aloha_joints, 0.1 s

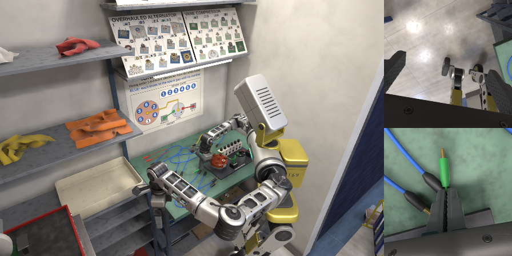R joints 16 69 -36 125 -119 75 10, 347 -283 27, 16 12 -98, 57 -82 -1, 2. L joints 106 48 -92 84 -80 101 -144, 495 278 270, 0 0 -100, 0 -100 0, 110. Torso joints 410. Base. Camera 342 911 1043, 4 -86 -52, -100 -5 -1
[1.845, 0.836, -1.606, 1.459, -1.404, 1.759, -2.505, 1.00, 0.276, 1.212, -0.625, 2.177, -2.070, 1.313, 0.176, 0.02, 0.410, 0.000, 0.000, 0.000]

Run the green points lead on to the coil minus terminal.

[1.846, 0.836, -1.606, 1.459, -1.404, 1.759, -2.505, 1.00, 0.276, 1.213, -0.625, 2.177, -2.070, 1.313, 0.176, 0.00, 0.410, 0.000, 0.000, 0.000]
